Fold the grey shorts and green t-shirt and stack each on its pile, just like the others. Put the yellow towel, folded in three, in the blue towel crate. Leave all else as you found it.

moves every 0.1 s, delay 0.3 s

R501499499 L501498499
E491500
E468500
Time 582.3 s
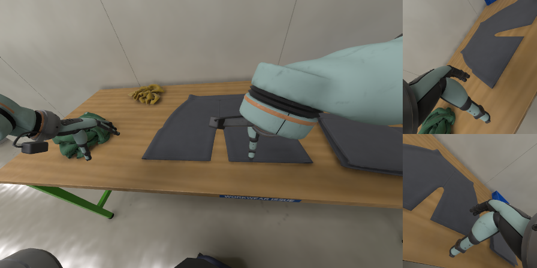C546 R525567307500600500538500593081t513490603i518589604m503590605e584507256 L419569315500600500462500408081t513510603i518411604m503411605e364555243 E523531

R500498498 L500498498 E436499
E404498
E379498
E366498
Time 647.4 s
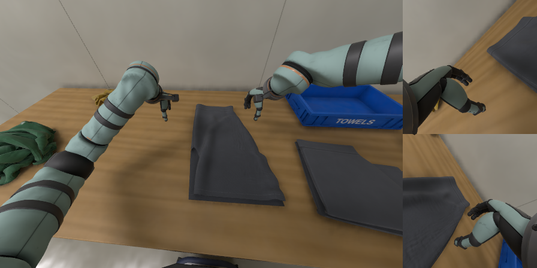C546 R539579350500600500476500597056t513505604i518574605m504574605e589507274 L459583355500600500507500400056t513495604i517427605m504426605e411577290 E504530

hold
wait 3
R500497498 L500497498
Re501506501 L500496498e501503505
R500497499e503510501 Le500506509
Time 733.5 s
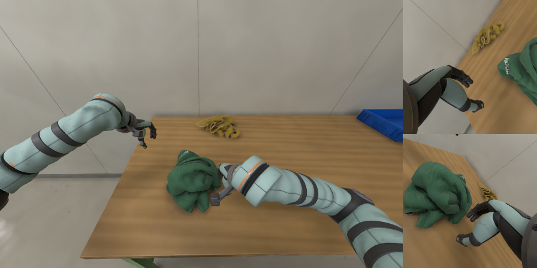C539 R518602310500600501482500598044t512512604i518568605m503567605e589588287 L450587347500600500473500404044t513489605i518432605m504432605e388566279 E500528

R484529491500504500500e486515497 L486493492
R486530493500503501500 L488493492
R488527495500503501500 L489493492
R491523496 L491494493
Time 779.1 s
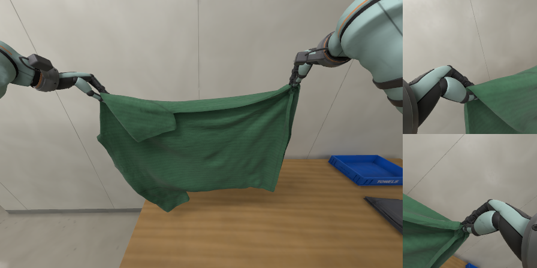C529 R568514357509586550515450585000t511535605i518542605m502541604e610538289 L427526355552580531505533406000t512471606i518459605m503461606e379556280 E500528

hold
R500498498
L499498498
hold
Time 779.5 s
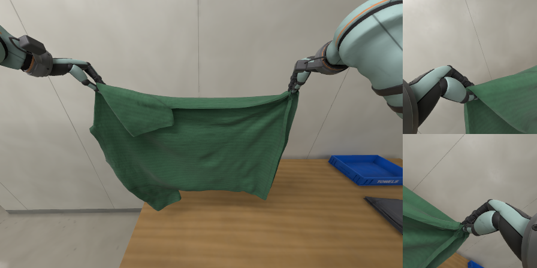C529 R568519356508588546514453587000t511535604i518542605m502541604e611540288 L427519354546583531502534406000t512471606i518459605m503461606e380550282 E500528

hold
hold
hold
hold
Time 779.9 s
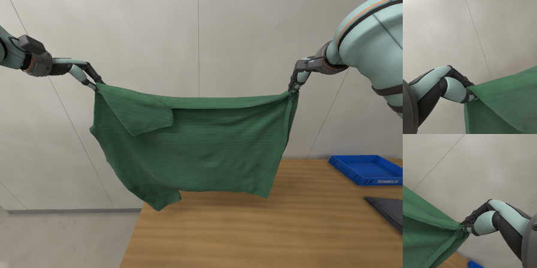C529 R568519356508588546514453587000t511535604i518542605m502541604e612540288 L427519354546583531502534406000t512471606i518459605m504461606e380550282 E500528

hold
hold
hold
hold
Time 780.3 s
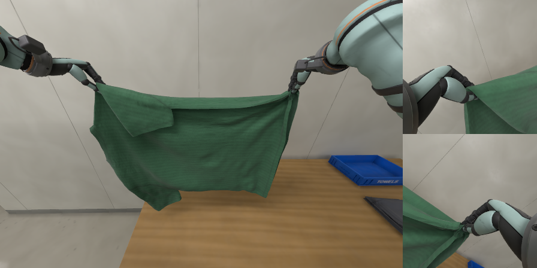C529 R568519356508588546514453587000t511535604i518542605m502541604e611540288 L427519354546583531502534406000t512471606i518459605m503461606e380550282 E500528

hold
hold
hold
hold
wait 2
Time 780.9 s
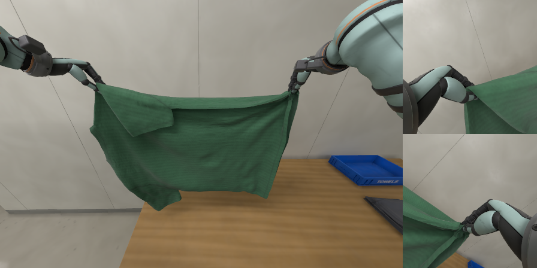C529 R568519356508588546514453587000t511535604i518542605m502541604e611540288 L427519354546583531502534406000t512471606i518459605m503461606e380550282 E500528

B499497500
B496492500
B494486500
B492480500
B489474500
B486468500
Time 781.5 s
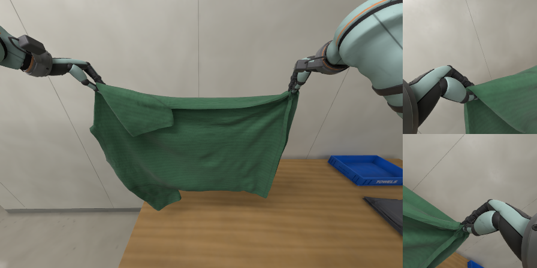C529 R569519356508588546514453587000t511535604i518542605m502541604e612540288 L427520354547583531502534406000t512471606i518459605m504461606e381550281 E500528

B484463501
B483459501
B481455500
B478451500
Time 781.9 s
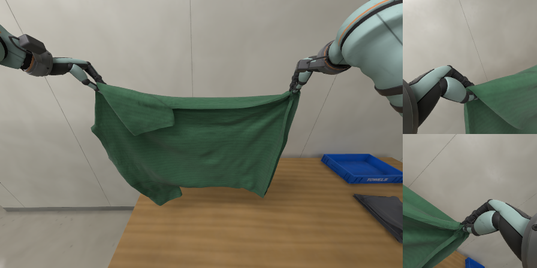C529 R569519356508588546514453587000t511535604i518542605m502541604e611540288 L428519354547583531502534406000t512471606i518459605m503461606e379549282 E500528

B477447500
B476444500
B475441501
B473438501
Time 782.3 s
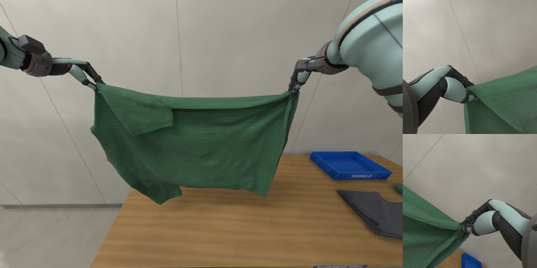C529 R569519356508588546514453587000t511535604i518542605m502541604e610540289 L427519354547583531502534406000t512471606i518459605m504461606e378550282 E500528

B473436500
B472435500
B472436501
B472435501
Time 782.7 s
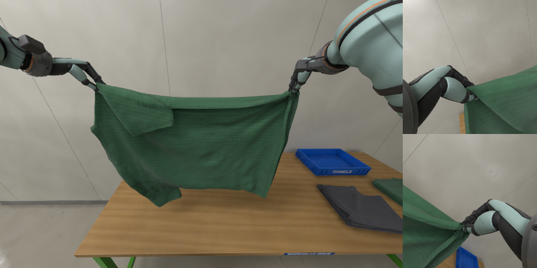C529 R569519356508588546514453587000t511535604i518542605m502541604e608540290 L427519354547583531502534406000t512471606i518459605m504461606e377550283 E500528

B472435500
B473436500
B473437501
B474439501
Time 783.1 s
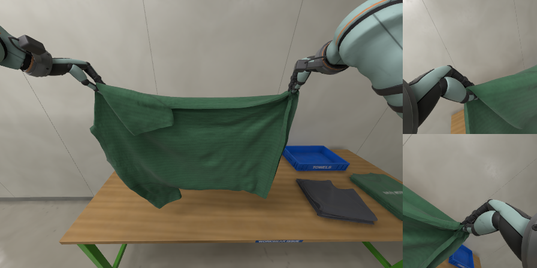C529 R568519356508588546514453587000t511535604i518542605m502541604e608540290 L427519354546583531502534406000t512471606i518459605m504461606e377550283 E500528

B475441500
B476444500
B477448501
R497498499500500500500 B479452501
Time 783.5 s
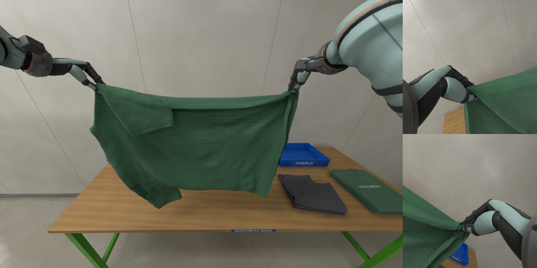C529 R568519356508588546514453587000t511535604i518542605m502541604e607540290 L427519354546583531502535406000t512471606i518459605m504461606e376550283 E500528

B481456500
R497498499 B483461500
B485465500
B488470500
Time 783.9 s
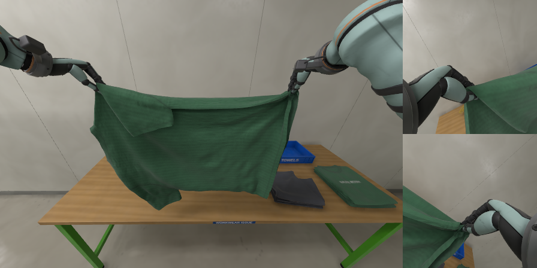C528 R568519357507588546514453587000t511535604i518542605m502541604e608540290 L427519354546583531502535406000t512471606i518459605m504461606e377550283 E500528

B490476500
B492482500
B494487500
B497493501
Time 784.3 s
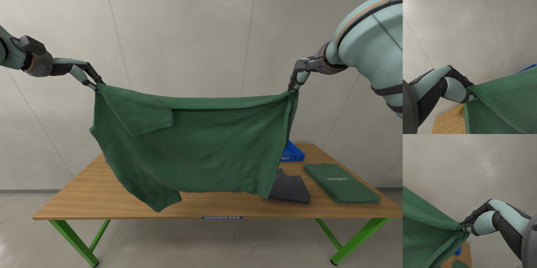C528 R568519357507588546514453587000t511535604i518542605m502541604e609540290 L427519355546583531502535406000t512471606i518459605m504461606e378550283 E500528

hold
hold
hold
hold
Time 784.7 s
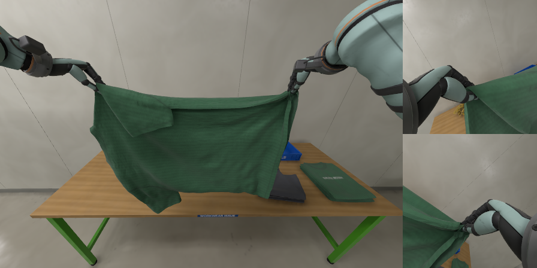C528 R568519357507588546514453587000t511535604i518542605m502541604e610540289 L427519355546583531502535406000t512471606i518459605m504461606e379550282 E500528

hold
hold
hold
hold
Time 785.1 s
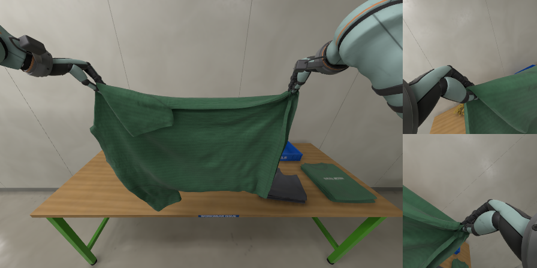C529 R569519356508588546514453587000t511535604i518542605m502541604e612540288 L427519354547583531502534406000t512471606i518459605m504461606e381550281 E500528

hold
hold
hold
hold
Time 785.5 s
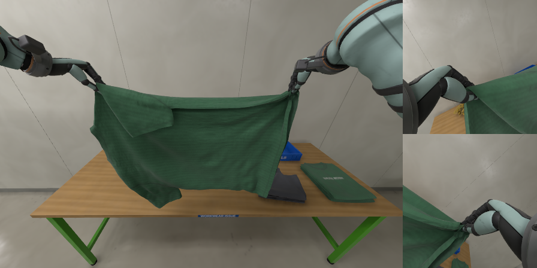C529 R569519356508588546514453587000t511535604i518542605m502541604e611540288 L427519354546583531502535406000t512471606i518459605m504461606e380550282 E500528

hold
hold
hold
hold
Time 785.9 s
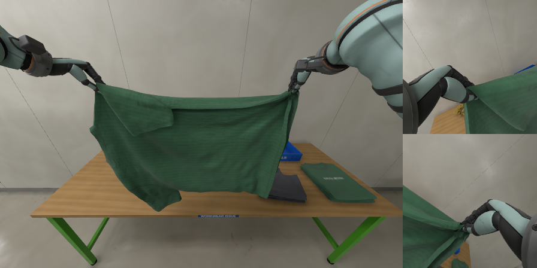C529 R569519356508588546514453587000t511535604i518542605m502541604e612540288 L427519354546583531502534406000t512471606i518459605m504461606e380550282 E500528

hold
hold
hold
hold
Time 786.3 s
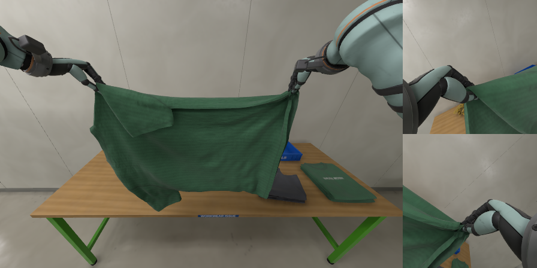C529 R569519356508588546514453587000t511535604i518542605m502541604e611540288 L427519354546583531502534406000t512471606i518459605m504461606e380550282 E500528

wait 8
R500499498 L501499498
R500502498e501501498 L501502498e498501498
R501507499e502504497 L500507499e497503495
R501511499e502509497 L500511499e497507495
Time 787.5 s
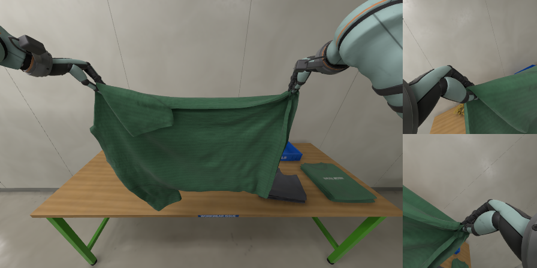C529 R569519356508588546514453587000t511535604i518542605m502541604e612540288 L427519354546583531502534406000t512471606i518459605m504461606e380550282 E500528

R500514499e502512498 L500514499e497511496
R500518499e503515498 L500517499e497514496
R501521499e504516497 L500520499e496516495
R501519498e502517498 L500519498e497517497
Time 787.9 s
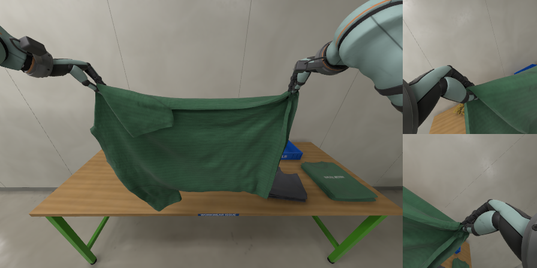C529 R568519356508588546514453587000t511535604i518542605m502541604e613538287 L427520354546583531502534406000t512471606i518459605m504461606e379548279 E500528

R501518498e501518500 L501519498e498517499
R500519499e501518501 L500519499e499518500
R500518499e501517501 L500517499e499517500
R501517499499500500500e501517501 L500517498500500500500e499516500
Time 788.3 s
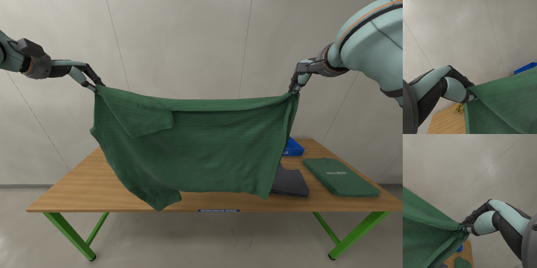C529 R568521355508588546514453587000t511535604i518542605m502541604e614537284 L427521353546583531502534406000t512471606i518459605m504461606e377547276 E500528

R501518499e501519502 L500518498e499518501
R500518499e501519502 L501517499e499518502
R500518498e502519501 L501518499e499518501
R501519498e502520502 L500520499e498520501
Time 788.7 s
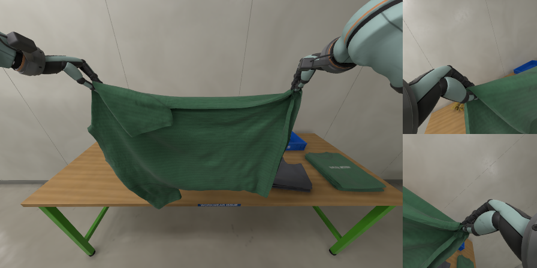C530 R568520352508589546514454588000t511535604i518542605m502541604e615535281 L427521350546583531502534406000t512471606i518459605m504461606e376545272 E500528

R501517499e501518502 L500516498e499517501
R500517499e501518502 L500517498e499517501
R500520499e502521503 L500520499e498520502
R501519499e502519502 L500519499e498518501
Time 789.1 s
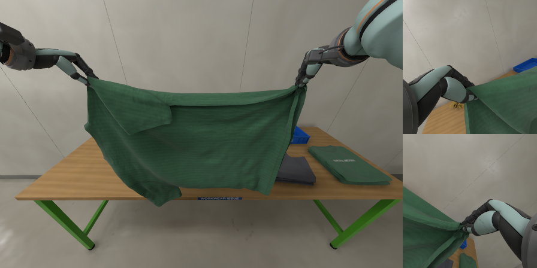C532 R568520349508589545514454588000t511535604i518542605m502541604e616534278 L427520347546583531502534406000t512471606i518459605m504461606e375543269 E500528

R501519499e502519502 L500519499499500500500e498518501
R501519498e501520504 L500518498e499519503
R501517499e501519504 L500516499e499518502
R500519499e502520503 L501520499e498519501
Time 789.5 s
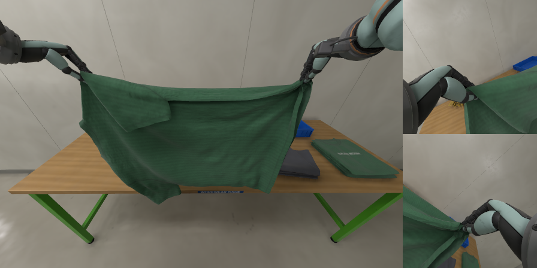C534 R568519345508589545514454588000t511535604i518542605m502541604e617532274 L427519343546583531502534406000t512471606i518459605m504461606e374541264 E500528

R500521498e502521504 L501521498e498521501
R500519498e502520504 L500519498e498520501
R501517499e501519504 L500517499e498518501
R501518498e501520504 L500518498e499519502
